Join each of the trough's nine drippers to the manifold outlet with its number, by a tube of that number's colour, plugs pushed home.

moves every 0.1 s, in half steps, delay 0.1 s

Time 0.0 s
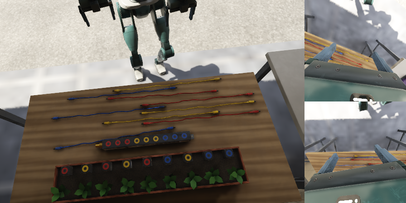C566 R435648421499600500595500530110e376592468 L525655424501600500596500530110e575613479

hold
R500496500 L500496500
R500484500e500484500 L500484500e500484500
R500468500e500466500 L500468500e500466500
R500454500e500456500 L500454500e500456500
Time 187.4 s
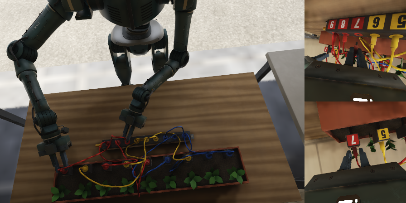C566 R401685263522550416597499525024e358641375 L459699293463550421591500458011e526685395

R477474587
R475476592
R475478594
R475480596500500500500
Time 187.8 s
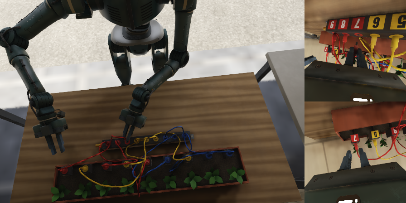C566 R397679281522550416597500525024e347636390 L459699293463550421591500458011e526685395

R477484595
R480488581
R483492563
R491496533
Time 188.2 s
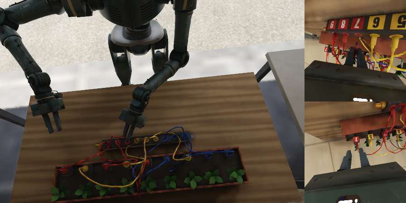C566 R391675301521550416597500525024e339625406 L459698293463549421591500458011e526685395

hold
hold
hold
hold
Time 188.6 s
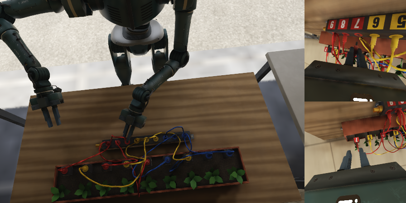C566 R390675305522550416597500525024e338622409 L459699293463550421591500458011e526685395

hold
L500512498
L500524496
L500524498
L500516500
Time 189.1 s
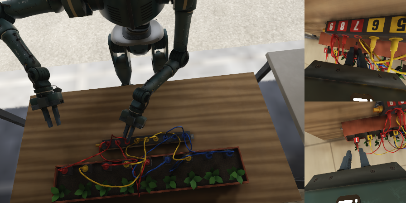C566 R390675305522550416597500525024e338622409 L459701293463550421591500458011e526685395

L500512500
L500512500
L500512500502500500500
L500510502
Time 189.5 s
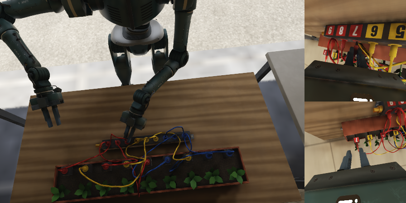C566 R390675305522550416597500525024e338622409 L459704293463549421591500458011e526686395

hold
hold
hold
L502518502504500498500
L502530502506500496500
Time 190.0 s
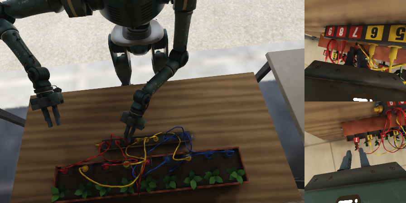C566 R390675305522550416597500525024e338622409 L459705293463549421591500458011e526686396

L502540504508500497500
L504546506510498495500
L504554506512498495500
L504560506514500495500
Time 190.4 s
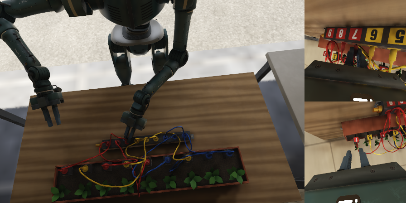C566 R391674305522550416597500525024e338622409 L459706293463549421591500458011e525686396

L504554506514500495500
hold
L504552506
L504548506512500495500
L504534504510500497500
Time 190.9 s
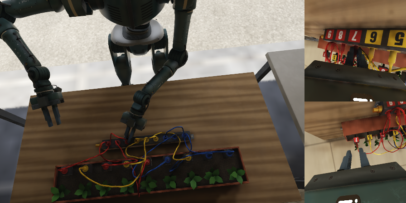C566 R391674305522550416597500525024e338622409 L459707293463549421591500458011e525686396

L502518502506500498500
L500506500502500500500
L500496500500500500500
hold
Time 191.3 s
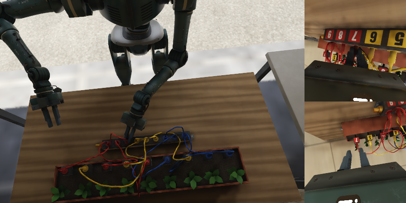C566 R390675305522550416597499525024e338622409 L459707293463549421591500458011e525686396

L500494500
hold
hold
L500498500500500502513
hold
